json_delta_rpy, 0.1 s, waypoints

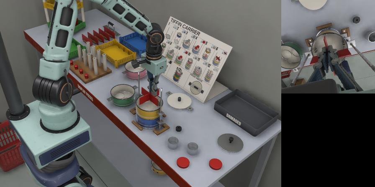R 433 -69 159, 0 0 -100, -1 -100 0, 2. Base. Camera -271 -872 1011, 48 61 -63, 78 -62 0

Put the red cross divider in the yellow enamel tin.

{"arm": {"position": {"x": 0.0, "y": -0.2, "z": -28.7}, "grip": 0.00}, "base": {"forward": 0.7, "left": 0.9, "turn_left": -0.1}}
